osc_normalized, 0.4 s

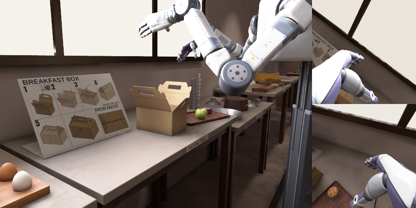R 450 -364 1138, 12 50 -86, 88 -45 -14, 96, tips 15 -12 123, 21 106 124, 4 106 125, -13 107 122, -28 104 102. L 596 33 1263, 20 -91 -37, -98 -21 0, 96, tips 15 12 123, 21 -106 124, 4 -106 125, -13 -107 122, -28 -104 102. Base. Camera 457 1116 1138, 12 -97 -19, -99 -12 0

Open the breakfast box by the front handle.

[0.023, 0.413, -0.136, -0.019, -0.178, 0.879, -1.00, 0.000, 0.000, 0.000, 0.000, 0.000, 0.000, 0.000, 0.000, 0.000, 0.000, 0.000, 0.000, 0.000, 0.000, 0.000, 0.000, 0.000, 0.000, 0.000, 0.000, 0.000, -1.00, 0.000, 0.000, 0.000, 0.000, 0.000, 0.000, 0.000, 0.000, 0.000, 0.000, 0.000, 0.000, 0.000, 0.000, 0.000, 0.000, 0.000, 0.000]
